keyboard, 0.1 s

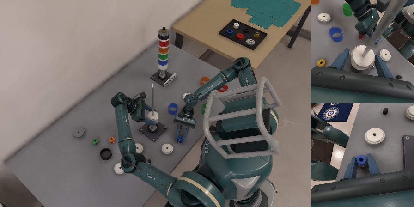R 131 1219 709, -25 67 -70, -94 0 34, 27. L -9 1120 779, 75 66 1, 2 0 -100, 67. Base. Camera 1239, 0 79 61, 100 0 0

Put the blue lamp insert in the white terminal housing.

R> x9
